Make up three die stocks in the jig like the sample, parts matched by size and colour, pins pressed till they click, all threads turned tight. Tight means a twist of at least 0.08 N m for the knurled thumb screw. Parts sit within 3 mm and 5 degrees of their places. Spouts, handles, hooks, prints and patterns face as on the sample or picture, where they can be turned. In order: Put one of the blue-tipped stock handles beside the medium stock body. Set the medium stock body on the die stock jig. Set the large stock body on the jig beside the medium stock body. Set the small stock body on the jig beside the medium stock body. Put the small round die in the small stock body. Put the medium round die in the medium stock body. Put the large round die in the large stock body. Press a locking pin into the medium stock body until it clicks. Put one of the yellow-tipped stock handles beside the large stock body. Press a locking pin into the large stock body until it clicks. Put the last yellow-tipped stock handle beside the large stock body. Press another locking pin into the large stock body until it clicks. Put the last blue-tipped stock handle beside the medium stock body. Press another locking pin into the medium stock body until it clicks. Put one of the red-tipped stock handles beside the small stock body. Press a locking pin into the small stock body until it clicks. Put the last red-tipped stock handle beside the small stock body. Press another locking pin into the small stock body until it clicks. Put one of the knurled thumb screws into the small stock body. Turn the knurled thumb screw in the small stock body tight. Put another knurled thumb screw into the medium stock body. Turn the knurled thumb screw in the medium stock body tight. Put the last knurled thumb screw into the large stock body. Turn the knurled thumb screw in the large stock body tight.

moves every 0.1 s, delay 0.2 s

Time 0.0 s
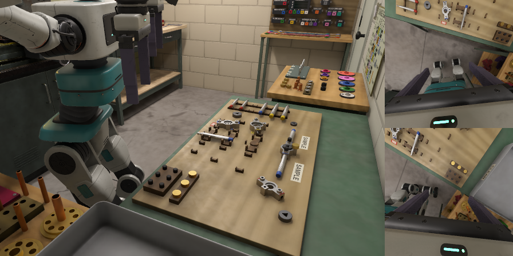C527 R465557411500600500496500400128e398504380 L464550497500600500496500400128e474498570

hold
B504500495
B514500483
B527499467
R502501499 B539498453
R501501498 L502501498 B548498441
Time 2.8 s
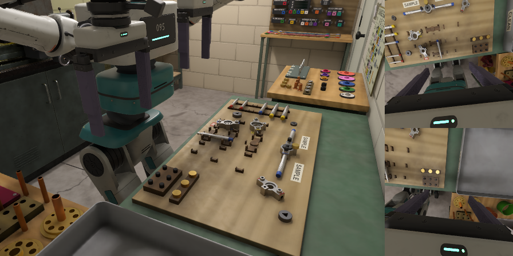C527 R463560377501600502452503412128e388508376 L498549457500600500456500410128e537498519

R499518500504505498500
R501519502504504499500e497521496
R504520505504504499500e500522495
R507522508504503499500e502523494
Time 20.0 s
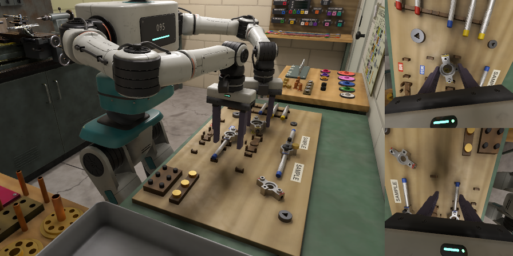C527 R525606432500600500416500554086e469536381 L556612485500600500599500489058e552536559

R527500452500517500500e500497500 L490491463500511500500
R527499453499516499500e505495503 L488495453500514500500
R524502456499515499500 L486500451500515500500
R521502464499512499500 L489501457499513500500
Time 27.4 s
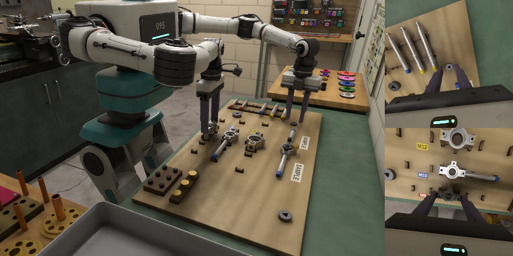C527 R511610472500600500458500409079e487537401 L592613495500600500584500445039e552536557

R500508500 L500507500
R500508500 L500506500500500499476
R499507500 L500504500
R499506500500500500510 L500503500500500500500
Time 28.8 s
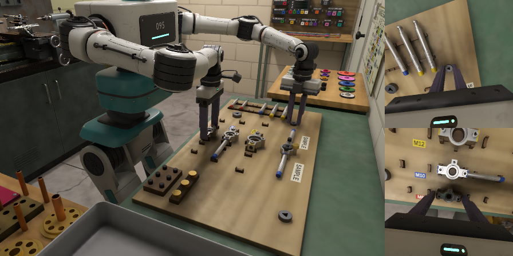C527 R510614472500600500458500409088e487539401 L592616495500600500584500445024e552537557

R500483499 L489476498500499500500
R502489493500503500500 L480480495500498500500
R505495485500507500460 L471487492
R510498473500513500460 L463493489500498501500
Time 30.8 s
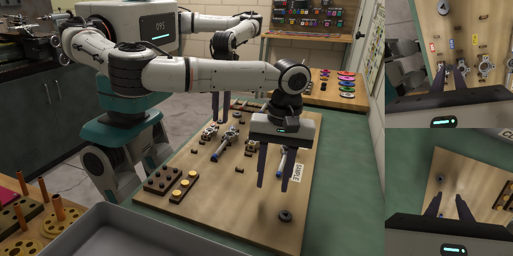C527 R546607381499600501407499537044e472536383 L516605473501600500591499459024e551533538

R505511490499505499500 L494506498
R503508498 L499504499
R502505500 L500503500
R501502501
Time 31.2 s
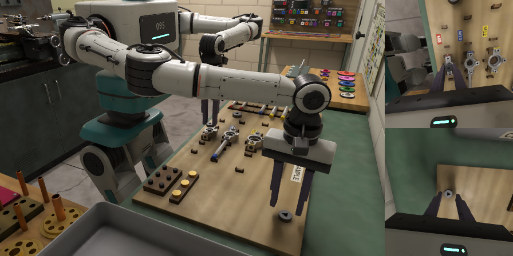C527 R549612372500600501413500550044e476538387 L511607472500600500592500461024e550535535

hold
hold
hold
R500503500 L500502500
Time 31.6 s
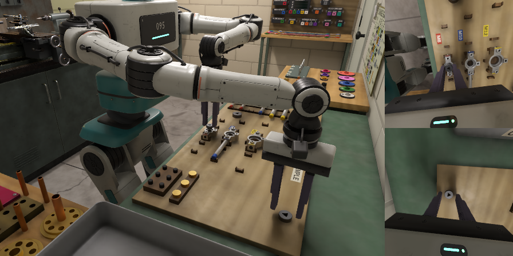C527 R549613373500600500413500550044e476538387 L511608472500600500592500460024e550535535

R500506500 L500504499
R500507500 L500506499
R500506500500500500476 L500506500
R500504500 L500505500
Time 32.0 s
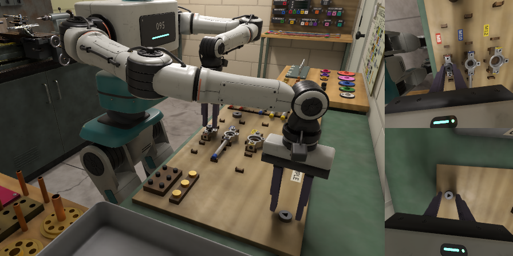C527 R549615373500600500413500550044e476539387 L511610471500600500592500460024e550536535

R500503500 L500504500500500500510
hold
hold
hold
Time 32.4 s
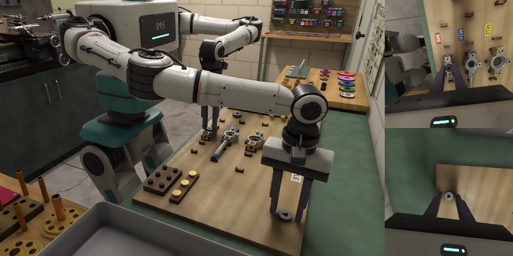C527 R549616373500600500413500550029e476540387 L511611471500600500592500460024e550537535

hold
hold
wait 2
R500492500 L500494500
R500484501 L500489501500500500518
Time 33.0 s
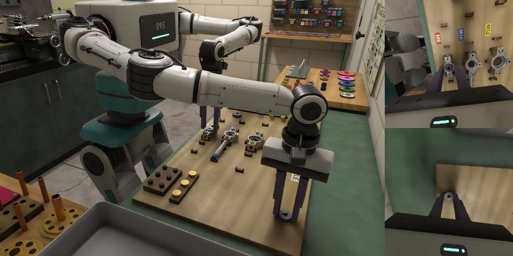C527 R549616373500600500413500550029e476540387 L511611471500600500592500460034e550537535

R499477507 L502490503500501500500
R497475515500499500500 L505493507500502500500
R494479529 L510496514500504500500
R491486542500499501500 L515499520500505500500
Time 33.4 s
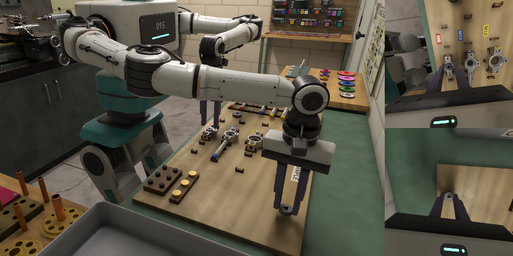C527 R549609375501600500413501549029e474536385 L511607472500600500591500459037e551535537

R488493553500498501500 L519500526500506500500
R487498560501498501500 L521500529500507500500
R486500563501498500500 L522500529500508500500
R486500563501498500500 L522500529501508500500
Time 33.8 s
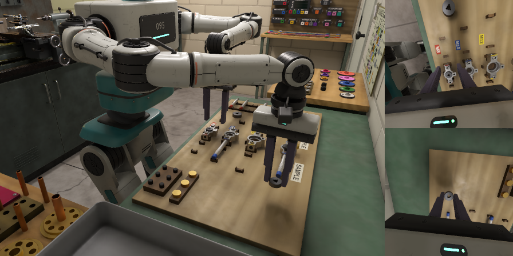C527 R543604397500600499412501547029e470534382 L519607484500600500587500451052e552534551

R487500563501497501500 L521500530501508500500
R487500564501497501500 L521500530500508500500
R487500563e517498515 L522501530500507500500
R486501562501498500500 L522500529501507500500
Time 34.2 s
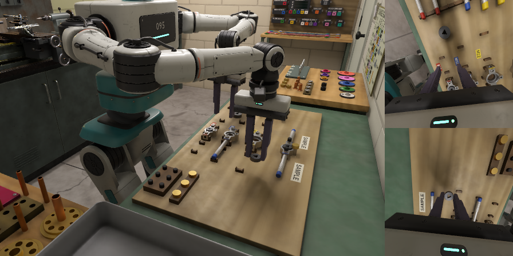C527 R537604425500600499410500544029e474535385 L528607497500600499580500440052e550533569

R487500562501498500500 L521501528501507499500
R487501560500498500500 L519502527500507499500
R489502551500498500500 L516505523500506500500
R491504539501498500500 L512509517501504500500
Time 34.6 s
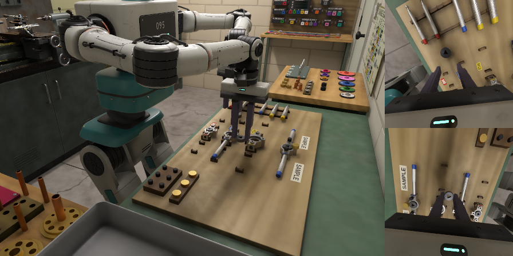C527 R531604448500600500409500542029e483534394 L536607508500600500574500433052e544533584

R495505524 L507510509501502500500
R498506512 L503509503
R499505505 L501507501
R500503501 L500504500
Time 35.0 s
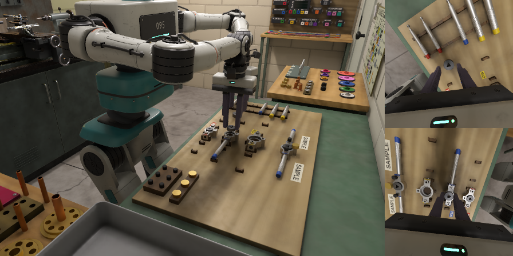C527 R528606463500600500408500540029e487536400 L541610514500600500571500429052e542534589

hold
L500500500500501500500
hold
hold
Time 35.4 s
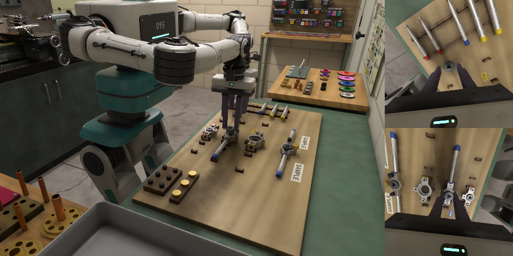C527 R528607464500600500408500540029e487536401 L541612514500600500571500429052e542535589

R500502500 L500503500
R500504500 L500507500
R500506501 L500508500
R500507500 L500506500500500500476e501498498
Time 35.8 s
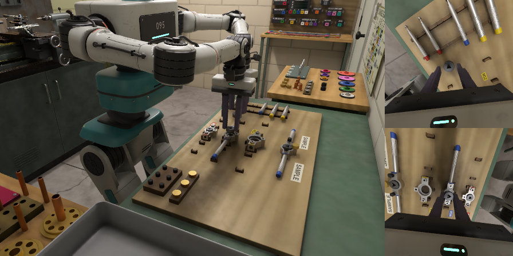C527 R528608464500600500408500540029e487537401 L541613514500600500570500429052e542535589

R500506500 L500504500
R500504500500500500510 L500502499
R500502500 L500501500
hold
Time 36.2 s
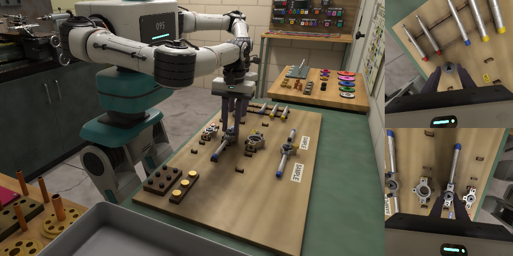C527 R528610464500600500408500540029e487538401 L541615514500600500570500429052e542535588

R500500500
hold
hold
hold
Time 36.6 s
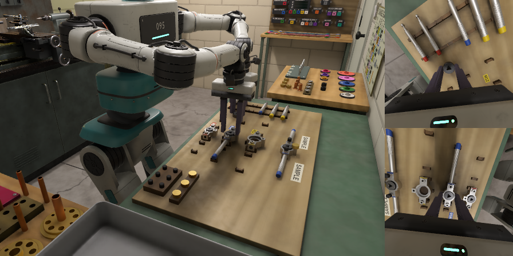C527 R528610464500600500408500540039e487538401 L541615514500600500570500429037e542535588

hold
R500494500
R499489499 L500499500
R496489496 L500492500
R491493490500500501484 L500484499
R483496480 L500478493
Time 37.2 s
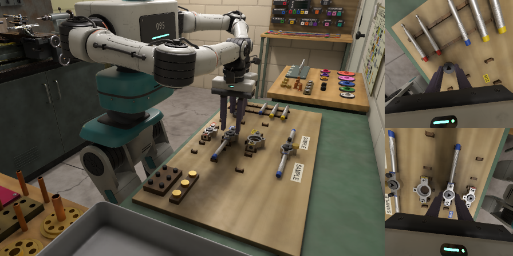C527 R527607463500600500408500540039e486537400 L541614514500600500570500429037e542534588

R476498470 L501475485500501500500
R469500463500501500500 L503478472500502500500
R465500459 L504485459500503500500
R463500457 L505492448500503500500
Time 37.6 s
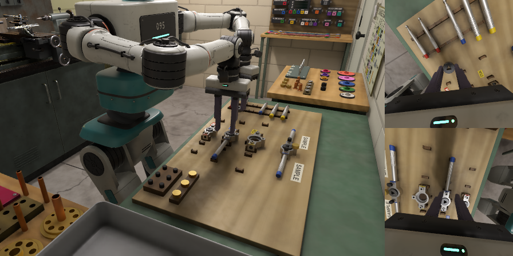C527 R517606451500600500408500540023e477536388 L542604508500600500569500428037e545531582

R463500456 L505497442500504499500
R463501456500501501500 L505500440500504499500
R463501457e445494475 L505500439499504500500e504498441
R464500458 L505500440499504500500
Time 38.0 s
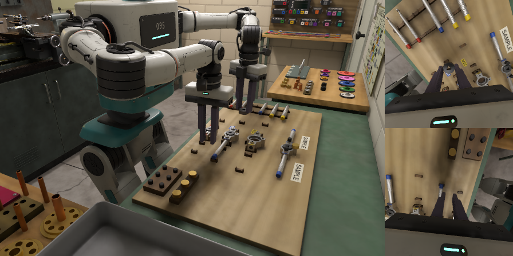C527 R502606432501600500409500541023e455536372 L544602484500600501565501424037e552531557

R466500461 L505500444499504499500
R472502468499501501500 L504503454499503499500
R480504476 L504505466499502499500
R488505486 L504506481
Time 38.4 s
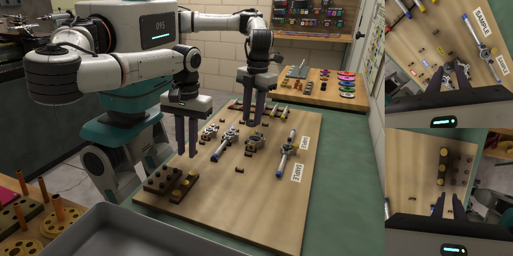C527 R489606416500600501409500541023e431534365 L546602462499600501561501421037e550531534

R495506494 L502506492499501500500
R499505498 L501505498
R500503500500500500500
hold
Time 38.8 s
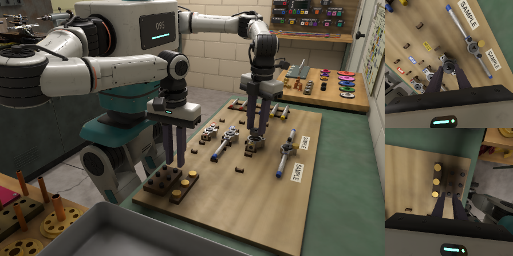C527 R485608411500600500409500542023e426534365 L547605454500600500560501420037e549532529

hold
hold
R500505500 L500503501
R500509500 L500506501
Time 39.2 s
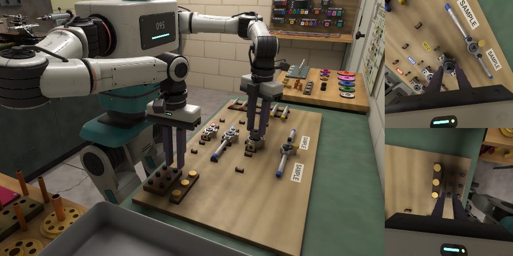C527 R485609411500600500409500542023e426535365 L547605455500600500560500420037e549532529

R500510500 L500508500
R500508500500500500484 L500508500
R500506500 L500507500
R500503500 L500505500500500500510
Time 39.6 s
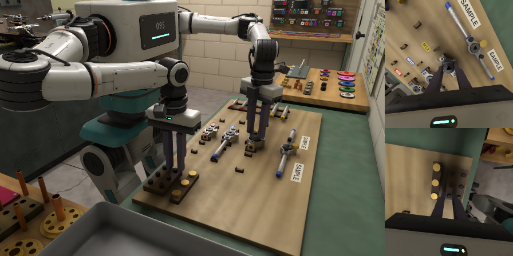C527 R485613411500600500409500542023e426536365 L547609455500600500560501420037e549534529

hold
hold
R500500500
hold
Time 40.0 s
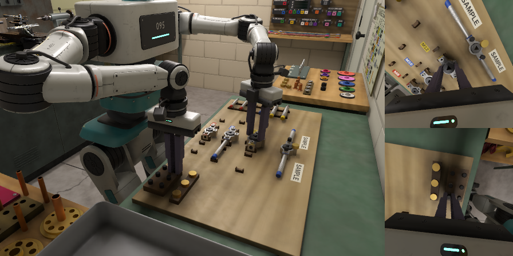C527 R484613411500600500409500542012e426536365 L547610455500600500560500420043e549535529

hold
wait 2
R500492500 L500495500
R500484501 L500490500500499500500
R502478503 L502489503499494500500
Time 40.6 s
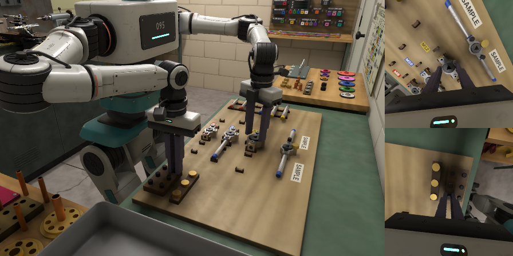C527 R485612411500600500409500542012e426536365 L547609455500600501560501420047e549534529

R506476506 L506492508499487500483
R512480512 L511496515500475500500
R517488518e530493503 L516499522501463500500
R521494524 L520501527500453500500
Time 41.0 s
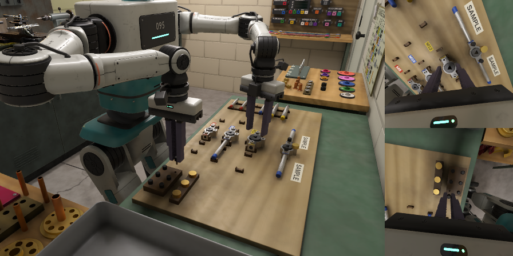C527 R488602415500600500409500542012e430533365 L550606460500600500580500440047e550533533

R524498527 L522501531500448500500
R525500528 L523500533500445500500
R525500527 L523500532500445500500
R525500527 L523500532500445500500
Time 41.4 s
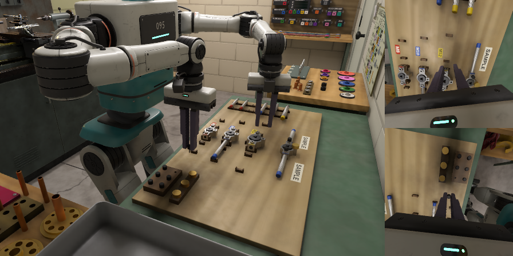C527 R498601427499600500409500542012e448532369 L560606473500600500599500515030e552533546

R525500527 L523500532501444500500
R525500527 L523500532501444500500e499495525
R525500527e532499520 L523500532500445500500
R524500527e529497520 L524500532500445500500
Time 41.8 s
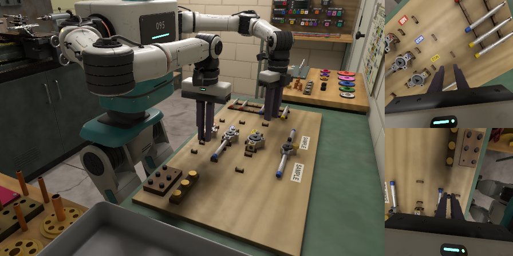C527 R508601438499600500409499542012e464533377 L569606486500600500564500577030e552532559

R524500527 L523500533500445500500
R524500526 L523500533500445500500
R523500525 L524499532500445500500
R519502521 L523500531501445500500
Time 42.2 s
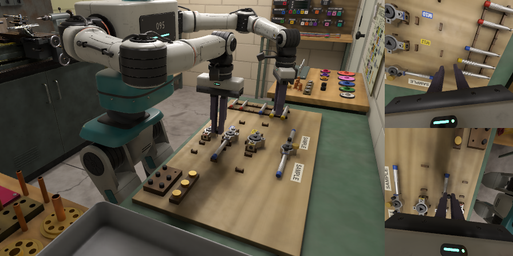C527 R518601450499600500409499542012e477532387 L579606500500600499486501599030e550532570

R514504515 L522501530501447500500
R508506508 L519503526501455500500
R503506503 L514505521500465500500
R501505501 L508507512500478500500
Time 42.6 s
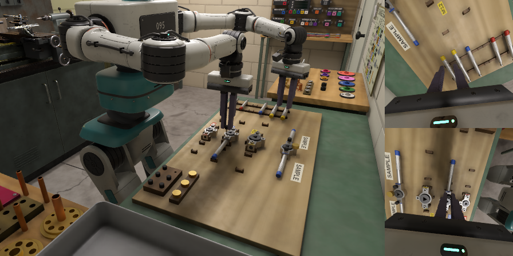C527 R524603457500600500409500542012e483534394 L588606513500600500421500561030e548532576

L505507506500489499500
R500501500 L502505502
L500503501
L500502500
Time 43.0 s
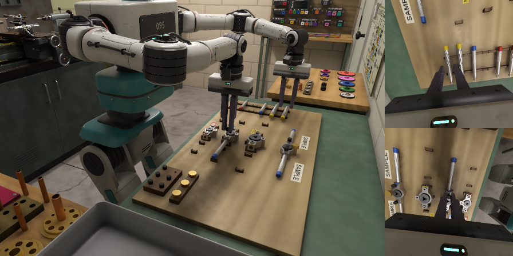C527 R524604457500600500409500542012e483534394 L590609517500600500409500542030e547534578

hold
hold
hold
R500502500 L500506499
R501505500500501500500 L500512499
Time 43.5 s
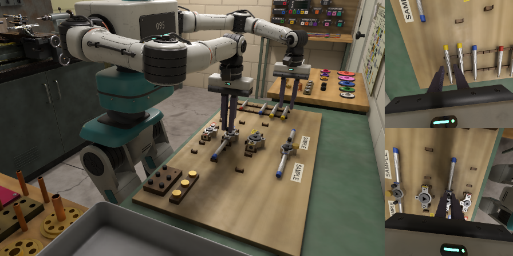C527 R524604457500600500409500542012e483534394 L590609517500600500409500542030e547534578

R501508500500508500500 L500514500
R500508500500515500500 L500511500500500500478
R499507500500518500500 L500507500
R499508500500517500500 L501504500
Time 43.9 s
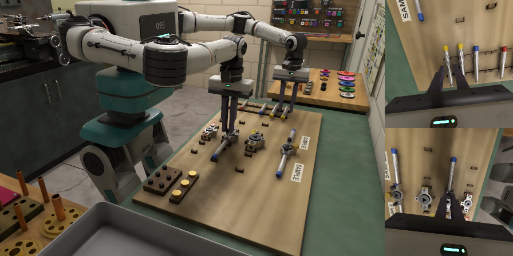C527 R525606457500600500415500552012e483535395 L590614517500600500410500543030e547536577

R500507499500511500500
L500500500
hold
hold
